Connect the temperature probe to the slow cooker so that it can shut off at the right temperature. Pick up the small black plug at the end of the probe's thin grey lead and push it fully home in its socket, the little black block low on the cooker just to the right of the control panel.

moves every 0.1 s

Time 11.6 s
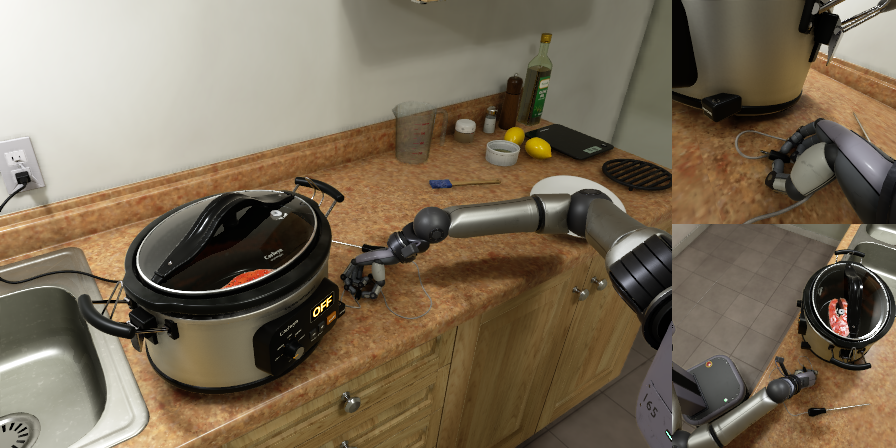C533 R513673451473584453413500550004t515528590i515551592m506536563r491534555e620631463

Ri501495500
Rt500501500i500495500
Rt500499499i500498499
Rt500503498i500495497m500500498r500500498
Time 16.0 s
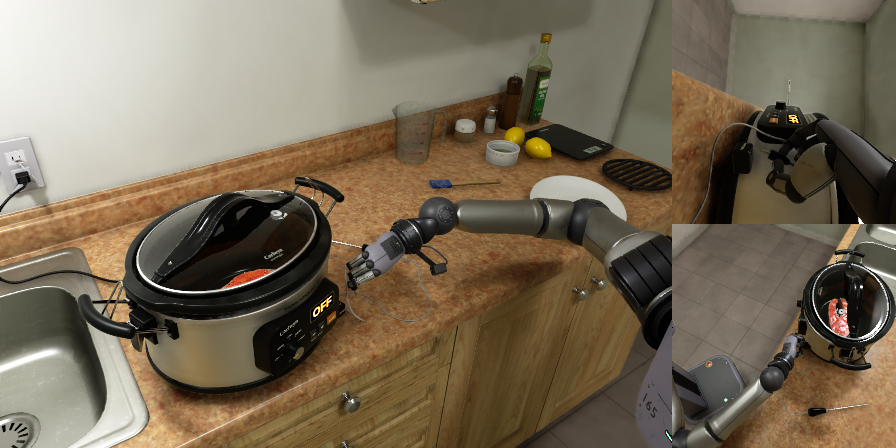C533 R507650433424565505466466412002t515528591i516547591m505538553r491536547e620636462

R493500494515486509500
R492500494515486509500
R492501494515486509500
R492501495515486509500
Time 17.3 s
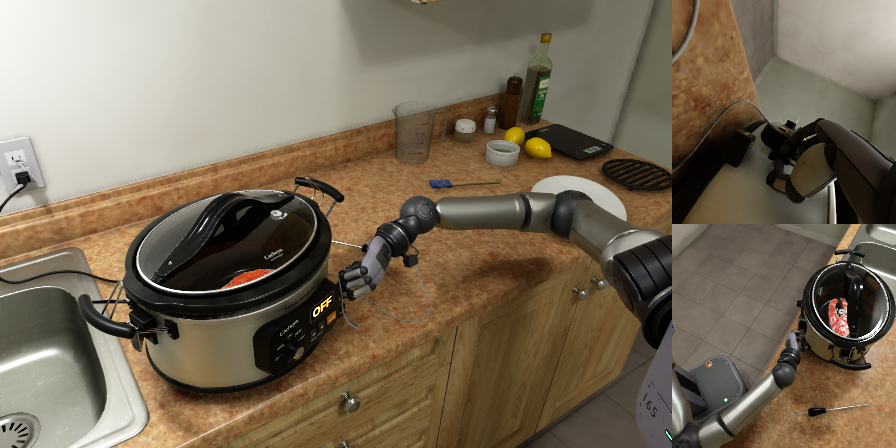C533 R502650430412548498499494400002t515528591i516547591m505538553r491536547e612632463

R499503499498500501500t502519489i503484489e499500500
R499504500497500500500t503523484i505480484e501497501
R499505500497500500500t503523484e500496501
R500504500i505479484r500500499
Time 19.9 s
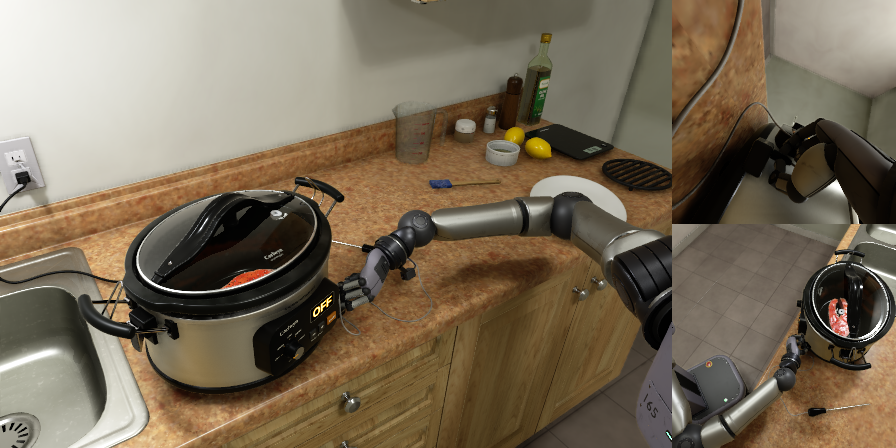C533 R501657431412547497499490400000t513529590i516546592m505538553r491536547e612633463

R501498499
R501498499
hold
hold
R501498499
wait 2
Rt503513493i502488493
Rt499500500i500499500
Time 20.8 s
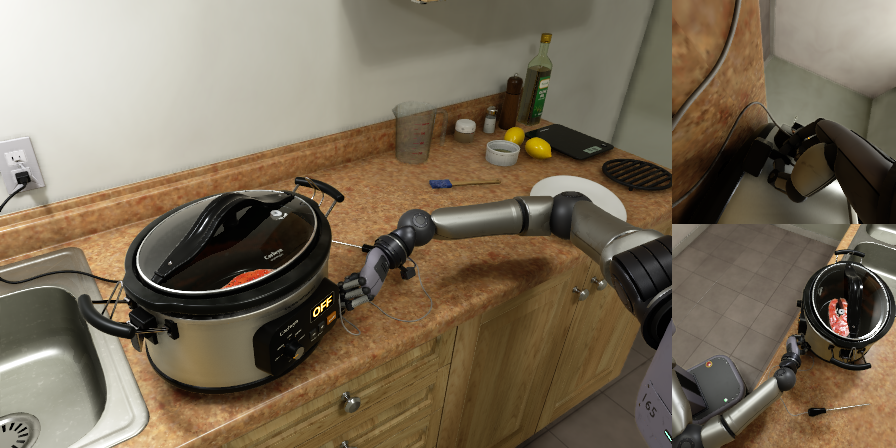C533 R501657431412547496499491400000t514529591i516546592m505538553r491536547e612633463

Rt500498500i500501500
R500499499t499497500i499503500
Rt499497499i499503499
Rt500495500i499507499m500499502r500499502
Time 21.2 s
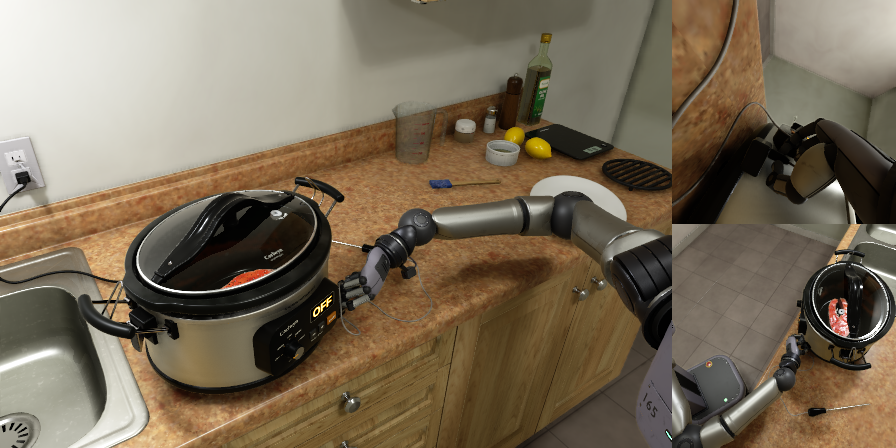C533 R502656431412547497499490400005t514526591i515549592m505538553r491536547e612632463

Rt500497500m500500505r500499504
Rt501499500i500503500m500500505r500499504
R503499498t500497499i499505500m500500505r500499505
R509498498m500500504r500499505
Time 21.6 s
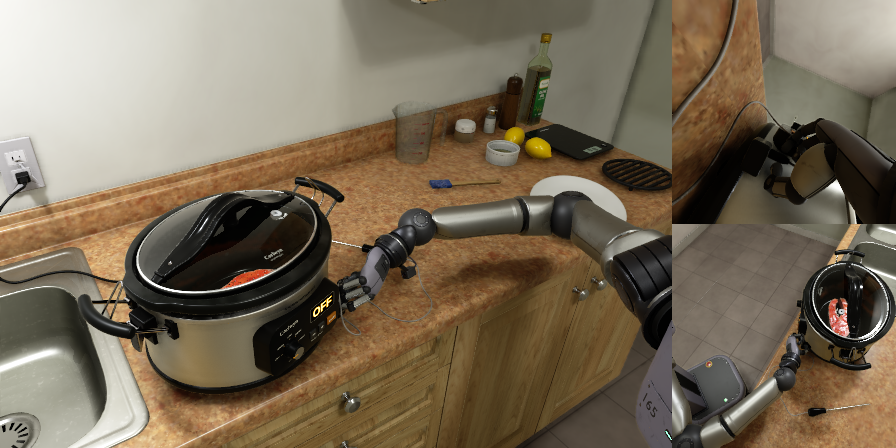C533 R502656431412547497499491400011t514523591i515555591m505537558r491534551e612632463

R517497498t500497500m500499504
R526495499
R533490499
R537483499m500500501
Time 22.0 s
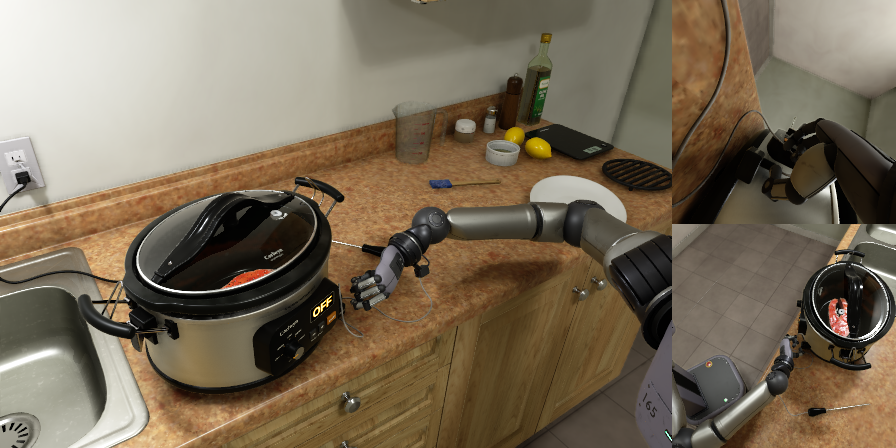C533 R509655430412547496499490400015t514520590i514559591m505536562r491534555e620637462

R536478499
R531476499
R523480499
R515486499
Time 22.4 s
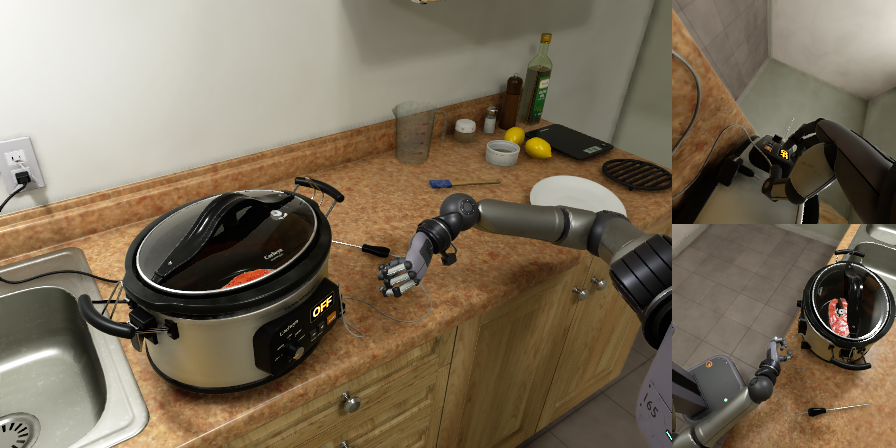C533 R521647431412547497499491400015t514520591i514559591m505536562r491534555e630640459

R508491499
hold
hold
hold
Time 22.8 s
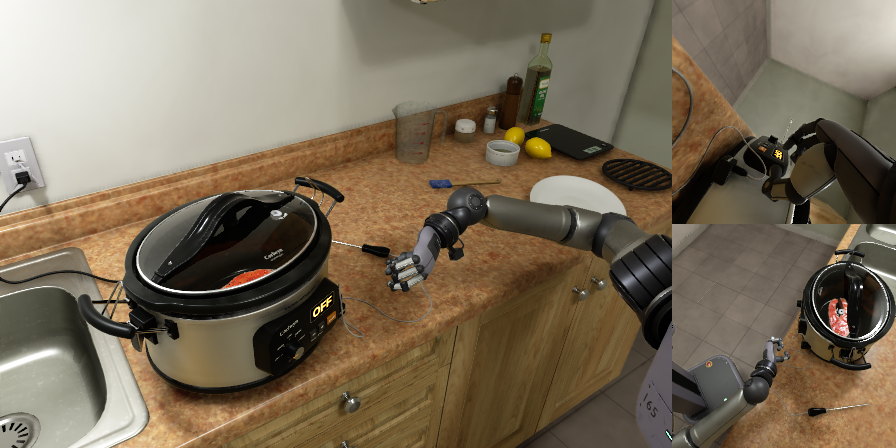C533 R523645431412547497499491400015t514520591i514559591m505536562r491534555e632641458

hold
hold
hold
hold
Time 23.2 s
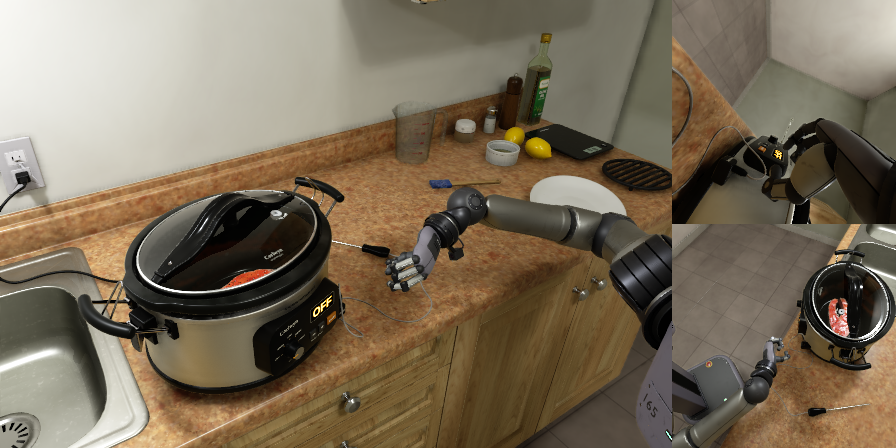C533 R523645431412547496499490400015t514520591i514559591m505536562r491534555e632641458

hold
hold
hold
hold
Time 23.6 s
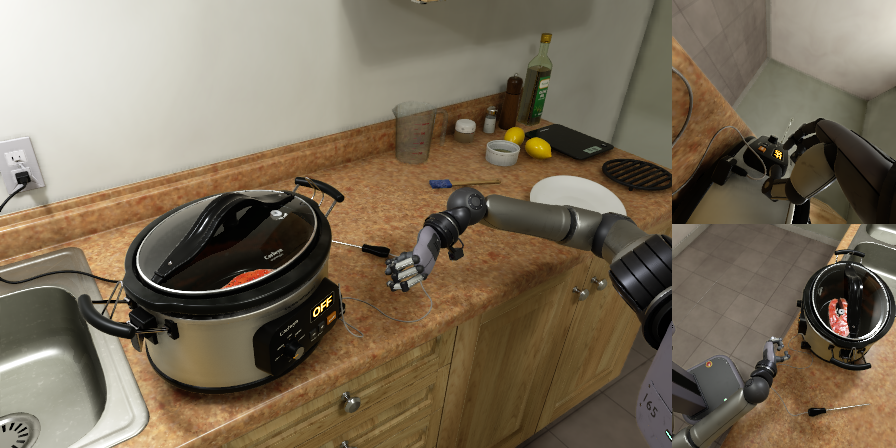C533 R523645431412547496499490400015t514520591i514559591m505536562r491534555e632641458

done
